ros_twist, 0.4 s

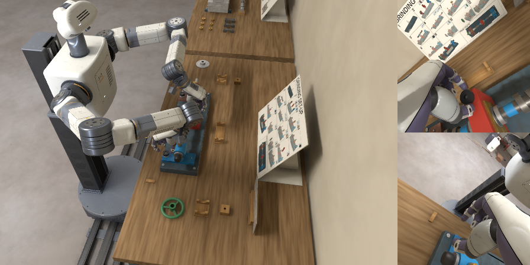R 446 -280 183, 0 0 -100, -100 1 0, 22, tips 15 21 124, 15 72 125, 6 44 74, -10 40 66, -21 39 60. L 534 0 152, 0 0 -100, -100 0 0, 16, tips 14 -25 125, 16 -69 125, 6 -43 73, -10 -40 65, -21 -39 59. Base. Camera 691 -1043 1145, -10 67 -74, 99 14 0

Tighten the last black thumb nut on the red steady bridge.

right_twist: {linear: {x: 0.000, y: 0.000, z: 0.000}, angular: {x: 0.00, y: 0.00, z: 0.00}}
right_gripper: {position: 0.022}
right_thumb: {thumb_x: 0.000, thumb_y: 0.000, thumb_z: 0.000}
right_index: {index_x: 0.000, index_y: 0.000, index_z: 0.000}
right_middle: {middle_x: 0.000, middle_y: 0.000, middle_z: 0.000}
right_ring: {ring_x: 0.000, ring_y: 0.000, ring_z: 0.000}
right_little: {little_x: 0.000, little_y: 0.000, little_z: 0.000}
left_twist: {linear: {x: 0.000, y: 0.000, z: 0.000}, angular: {x: 0.00, y: 0.00, z: 0.00}}
left_gripper: {position: 0.000}
left_thumb: {thumb_x: 0.001, thumb_y: -0.007, thumb_z: -0.003}
left_index: {index_x: 0.001, index_y: 0.012, index_z: 0.000}
left_middle: {middle_x: 0.000, middle_y: 0.000, middle_z: 0.000}
left_ring: {ring_x: 0.000, ring_y: 0.000, ring_z: 0.000}
left_little: {little_x: 0.000, little_y: 0.000, little_z: 0.000}
cmd_vel: {linear: {x: 0.000, y: 0.000}, angular: {z: 0.000}}
